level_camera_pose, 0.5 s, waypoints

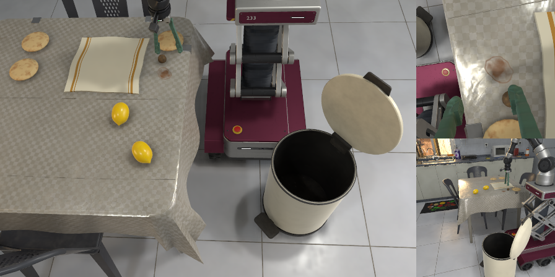R -192 897 899, 1 100 -1, -100 1 0, 62. Camera 1745, -5 86 50, 100 6 0
R452724475501600499400501500062

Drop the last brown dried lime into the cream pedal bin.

R440728485500600500400500500062
